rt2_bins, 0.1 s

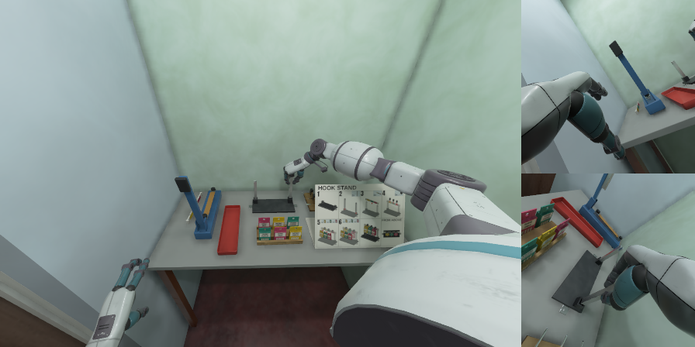R 663 -642 175, 23 -14 -96, 57 82 2, 3, tips 21 40 153, 25 71 155, 9 56 79. L 538 99 149, 70 -32 -64, -58 27 -77, 119, tips 21 14 152, 30 -130 154, 6 -130 154. Base. Head -35 33. Camera 112 -52 741, 69 -48 -54, -57 -82 0

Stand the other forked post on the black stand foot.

0 127 132 127 116 127 126 255 128 129 128 128 127 127 128 128 128 128 128 128 128 128 128 0 128 128 128 128 128 128 128 128 128 128 128 128 128 128
